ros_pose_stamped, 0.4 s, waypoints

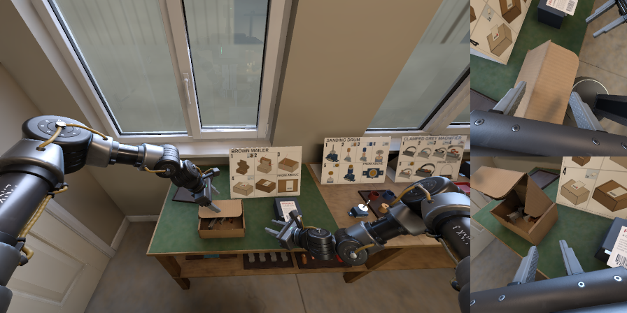R 471 -165 155, 58 56 -60, 69 -72 0, 38. L 544 65 240, 6 -47 -88, -99 -13 0, 76. Base. Camera 135 -2 833, 76 -2 -65, -2 -100 0
right_pose: {position: {x: 0.4710, y: -0.1648, z: 0.1553}, orientation: {x: -0.828, y: -0.335, z: -0.417, w: 0.167}}
right_gripper: {position: 0.0378}
left_pose: {position: {x: 0.5443, y: 0.0651, z: 0.2402}, orientation: {x: 0.728, y: -0.640, z: 0.184, w: 0.163}}
left_gripper: {position: 0.0756}
base: {forward: 0.0000, left: 0.0000, turn_left: 0.000}

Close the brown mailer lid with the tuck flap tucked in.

right_pose: {position: {x: 0.4705, y: -0.1735, z: 0.1532}, orientation: {x: -0.818, y: -0.345, z: -0.426, w: 0.174}}
left_pose: {position: {x: 0.5527, y: 0.0527, z: 0.2384}, orientation: {x: 0.691, y: -0.680, z: 0.174, w: 0.172}}
